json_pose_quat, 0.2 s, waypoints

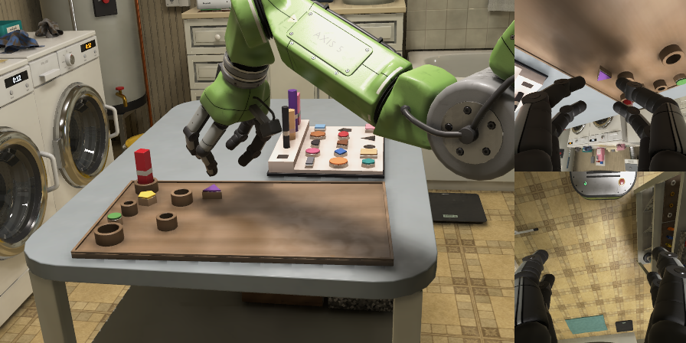R 388 -29 127, 0 0 -100, 0 100 0, 126, tips 18 -74 147, 18 74 147, -18 74 147, -18 -74 147. L 277 594 86, 29 39 -88, -81 58 -1, 38, tips 19 27 147, 18 -27 146, -18 -27 147, -18 26 147. Base. Camera -523 235 401, 87 33 -37, 34 -94 -5
{"right": {"position": [0.388, -0.029, 0.127], "rotation": [0.001, 0.000, -1.000, 0.000], "gripper": 0.126, "thumb": [0.018, -0.074, 0.147], "index": [0.018, 0.074, 0.147], "middle": [-0.018, 0.074, 0.147], "ring": [-0.018, -0.074, 0.147]}, "left": {"position": [0.277, 0.594, 0.086], "rotation": [0.222, -0.442, 0.862, 0.110], "gripper": 0.038, "thumb": [0.019, 0.027, 0.147], "index": [0.018, -0.027, 0.146], "middle": [-0.018, -0.027, 0.147], "ring": [-0.018, 0.026, 0.147]}, "base": [0.000, 0.000, 0.000]}

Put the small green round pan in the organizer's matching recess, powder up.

{"right": {"position": [0.388, -0.028, 0.127], "rotation": [0.001, 0.000, -1.000, 0.001]}, "left": {"position": [0.233, 0.641, 0.084], "rotation": [0.241, -0.314, 0.915, 0.083], "thumb": [0.019, 0.027, 0.146], "middle": [-0.018, -0.026, 0.147]}}
